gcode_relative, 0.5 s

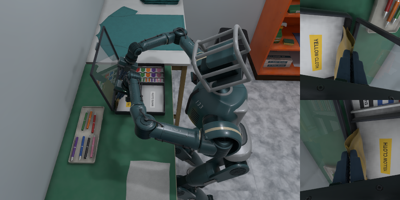R 521 -313 104, 43 16 -89, -90 0 -44, 4. L 517 -155 106, 43 -18 -88, 90 -2 44, 3. Base. Camera 315 786 1148, 2 -66 -75, -100 -3 0

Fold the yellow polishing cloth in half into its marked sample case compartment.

T1 G91 G1 X-41.3 Y0.8 Z-44.5 A0.0 B-5.4 C0.3 S6.1
T2 G91 G1 X-40.3 Y1.5 Z-46.4 A0.0 B-5.0 C0.0 S0.0
